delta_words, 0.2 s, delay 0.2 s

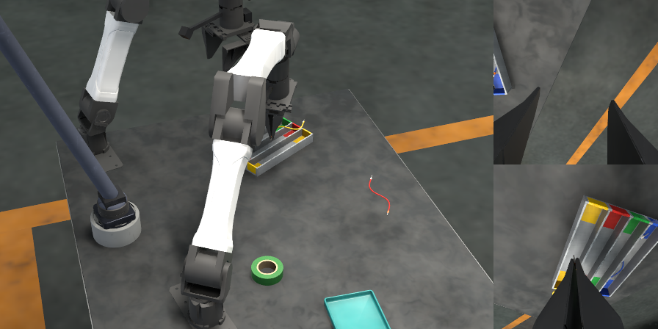R 39 1055 1471, 3 98 20, -96 -3 26, 2. L -88 1018 1724, 1 100 2, -51 -1 86, 75. Camera 1152, -1 61 79, 100 2 0

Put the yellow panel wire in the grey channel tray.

R left 2 down 4 away 6 tipaway 1 ccw 3 tipright 1 close 2 L close 1
